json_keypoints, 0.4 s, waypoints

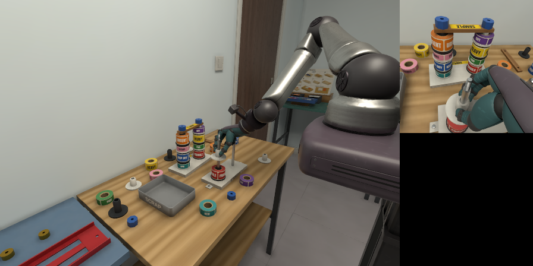R 458 -15 934, 23 39 -89, 87 -49 1, 18, tips 15 30 124, 24 63 125, 7 62 126, -10 42 56, -22 42 51. Base. Camera 61 599 1283, 59 -73 -35, -78 -63 0
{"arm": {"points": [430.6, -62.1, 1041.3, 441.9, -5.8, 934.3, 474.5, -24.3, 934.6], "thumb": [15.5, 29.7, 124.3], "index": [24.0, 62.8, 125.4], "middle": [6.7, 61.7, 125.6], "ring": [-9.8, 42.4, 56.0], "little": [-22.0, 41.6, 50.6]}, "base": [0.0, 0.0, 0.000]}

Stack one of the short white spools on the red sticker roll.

{"arm": {"points": [429.4, -63.3, 998.2, 446.8, -9.2, 891.8, 466.8, -20.5, 891.9], "thumb": [16.6, 35.2, 123.3], "index": [22.7, 59.9, 124.4], "middle": [6.1, 58.2, 124.5], "ring": [-9.9, 42.2, 56.2], "little": [-21.3, 40.8, 51.4]}, "base": [0.2, -0.7, 0.000]}
